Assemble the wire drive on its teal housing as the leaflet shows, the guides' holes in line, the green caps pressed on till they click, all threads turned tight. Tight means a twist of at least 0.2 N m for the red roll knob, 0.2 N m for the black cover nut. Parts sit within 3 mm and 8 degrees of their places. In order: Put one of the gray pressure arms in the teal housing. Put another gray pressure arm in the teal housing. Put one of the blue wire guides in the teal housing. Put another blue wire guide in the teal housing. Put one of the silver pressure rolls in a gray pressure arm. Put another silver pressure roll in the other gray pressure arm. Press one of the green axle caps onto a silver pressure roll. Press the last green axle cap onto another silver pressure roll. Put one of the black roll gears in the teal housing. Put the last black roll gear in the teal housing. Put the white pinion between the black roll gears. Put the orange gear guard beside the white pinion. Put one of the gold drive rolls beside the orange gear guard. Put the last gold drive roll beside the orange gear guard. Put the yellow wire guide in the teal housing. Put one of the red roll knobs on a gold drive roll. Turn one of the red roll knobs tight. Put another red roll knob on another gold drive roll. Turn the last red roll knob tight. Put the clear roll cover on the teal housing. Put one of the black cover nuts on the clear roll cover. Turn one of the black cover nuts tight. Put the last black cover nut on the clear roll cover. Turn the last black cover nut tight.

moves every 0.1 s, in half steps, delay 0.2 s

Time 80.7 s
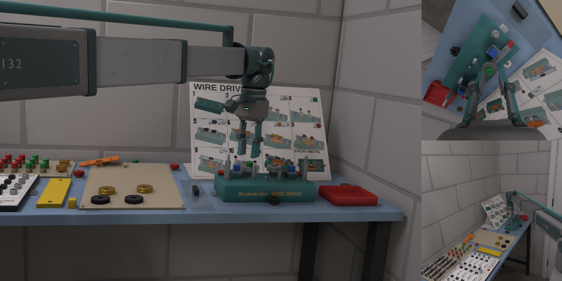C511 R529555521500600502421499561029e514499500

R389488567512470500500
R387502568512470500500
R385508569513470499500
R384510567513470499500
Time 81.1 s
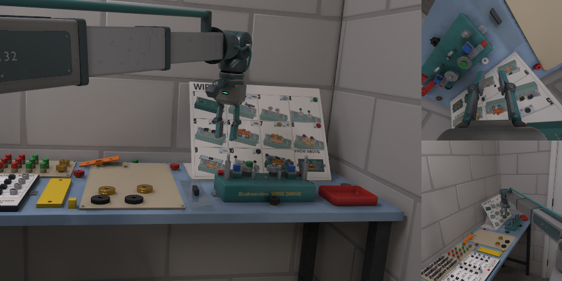C511 R512548531499600508411495546029e500493505

R384510567513470499500
R386510566513470499500
R384510567514470496500
R384510567514470496500
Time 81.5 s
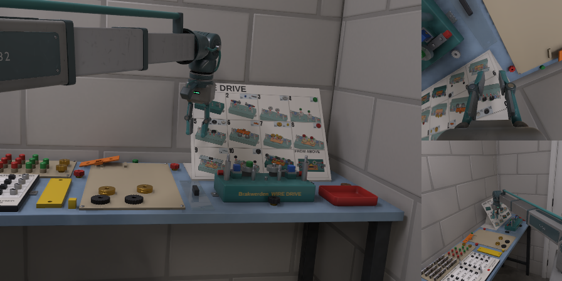C511 R490550544497599516404493527029e479496513

R385510569514472496500
R388518570514472496500
R392528569513470495500
R400546572513470495500
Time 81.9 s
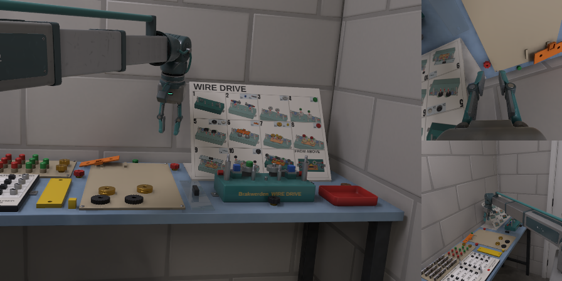C511 R473551554496597522401493511029e466497518

R413560569513472495500
R435576563513474495500
R456580551513478495500
R474570536509484495500
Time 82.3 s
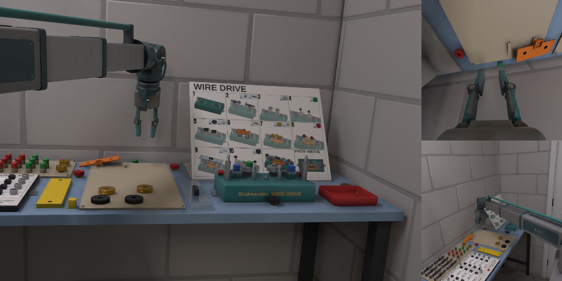C511 R456558566495596529400497494029e452504526

R488552523
R495532512502496499500
R499516505
hold
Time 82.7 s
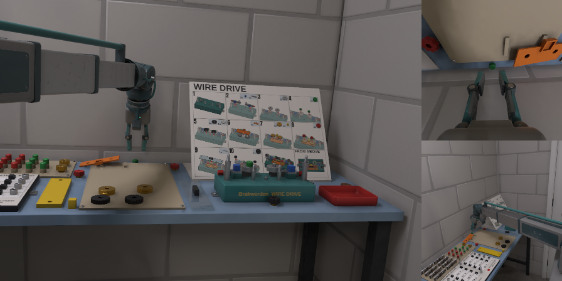C511 R450570573494594533401500483029e447515530

hold
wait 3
R500512504
R499524510
R498532513
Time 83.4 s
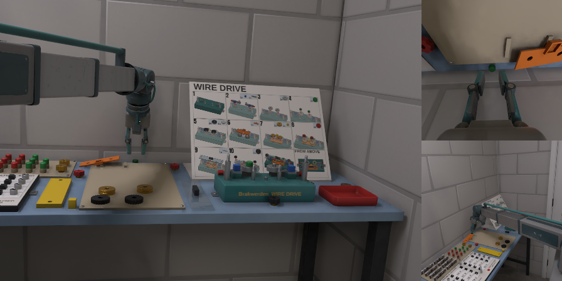C511 R449572574494594534402500482029e447517531

R496532514
R497528511
R498524508
R499518505
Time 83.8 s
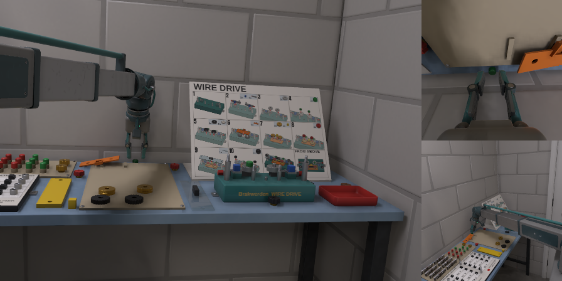C511 R449577576494594534402500482029e446522533

R499512505
hold
hold
R500502500500500500471
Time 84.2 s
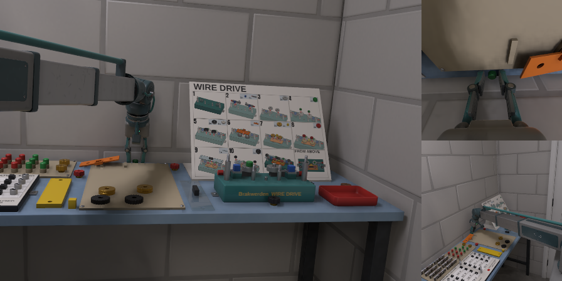C511 R449580577494594534402500482029e446524534

hold
hold
hold
hold
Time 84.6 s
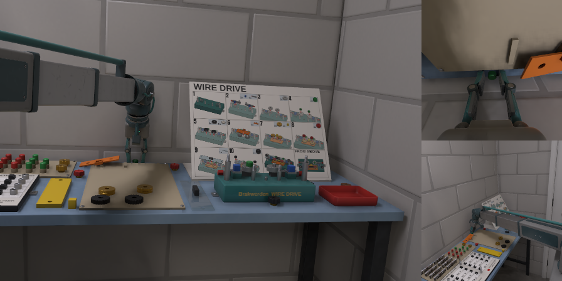C511 R449580577494594534402500482028e446525534

hold
hold
hold
R499482498
R496460498
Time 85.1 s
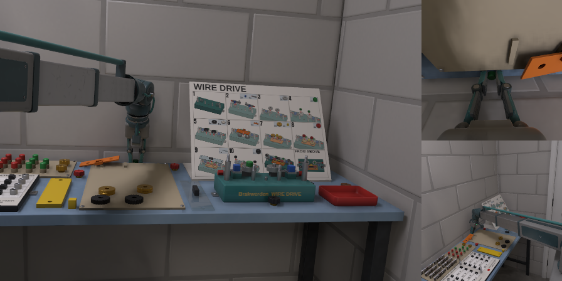C511 R449580577494594534402500482017e446525534

R494426494
R492402491
R492386479
R495384464
